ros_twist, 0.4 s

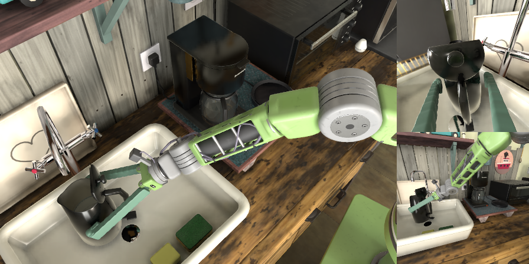R 896 526 67, 58 64 -51, 74 -67 0, 140. Camera 393 702 966, 37 -49 -79, -81 -58 -2

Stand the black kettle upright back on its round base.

twist: {linear: {x: 0.009, y: 0.010, z: -0.006}, angular: {x: 0.00, y: 0.00, z: 0.00}}
gripper: {position: 0.140}
